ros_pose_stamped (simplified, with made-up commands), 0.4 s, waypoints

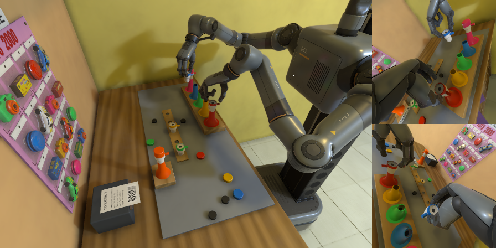R 564 -262 195, 1 0 -100, 72 69 1, 25, tips 16 27 123, 26 69 124, 6 69 124, -13 42 56. L 491 -53 172, 2 -1 -100, -86 51 -2, 43, tips 17 -17 123, 26 -76 125, 6 -76 124, -13 -40 66. Base. Camera 701 616 626, -10 -75 -65, -99 16 -3
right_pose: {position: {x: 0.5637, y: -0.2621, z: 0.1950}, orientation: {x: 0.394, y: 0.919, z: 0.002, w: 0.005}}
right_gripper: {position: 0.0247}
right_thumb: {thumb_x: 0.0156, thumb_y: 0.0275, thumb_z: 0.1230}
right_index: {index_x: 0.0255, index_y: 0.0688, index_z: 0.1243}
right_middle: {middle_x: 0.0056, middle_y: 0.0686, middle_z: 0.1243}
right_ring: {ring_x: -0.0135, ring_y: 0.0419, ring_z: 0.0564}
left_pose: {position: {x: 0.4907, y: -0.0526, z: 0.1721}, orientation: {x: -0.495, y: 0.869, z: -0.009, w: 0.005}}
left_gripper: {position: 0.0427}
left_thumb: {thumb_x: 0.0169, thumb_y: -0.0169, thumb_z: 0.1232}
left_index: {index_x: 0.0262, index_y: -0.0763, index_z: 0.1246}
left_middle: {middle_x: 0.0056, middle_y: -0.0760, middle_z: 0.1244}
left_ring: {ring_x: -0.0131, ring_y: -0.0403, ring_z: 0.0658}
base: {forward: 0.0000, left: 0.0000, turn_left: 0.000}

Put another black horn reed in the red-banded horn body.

right_pose: {position: {x: 0.5198, y: -0.2881, z: 0.1938}, orientation: {x: 0.391, y: 0.920, z: 0.003, w: 0.001}}
right_gripper: {position: 0.0097}
right_thumb: {thumb_x: 0.0226, thumb_y: 0.0655, thumb_z: 0.1060}
right_index: {index_x: 0.0236, index_y: 0.0483, index_z: 0.1174}
right_middle: {middle_x: 0.0056, middle_y: 0.0477, middle_z: 0.1153}
right_ring: {ring_x: -0.0135, ring_y: 0.0429, ring_z: 0.0564}
left_pose: {position: {x: 0.5295, y: 0.0087, z: 0.1750}, orientation: {x: -0.496, y: 0.868, z: -0.009, w: 0.005}}
left_gripper: {position: 0.0215}
left_thumb: {thumb_x: 0.0174, thumb_y: -0.0277, thumb_z: 0.1217}
left_index: {index_x: 0.0256, index_y: -0.0699, index_z: 0.1240}
left_middle: {middle_x: 0.0056, middle_y: -0.0697, middle_z: 0.1234}
left_ring: {ring_x: -0.0133, ring_y: -0.0404, ring_z: 0.0662}
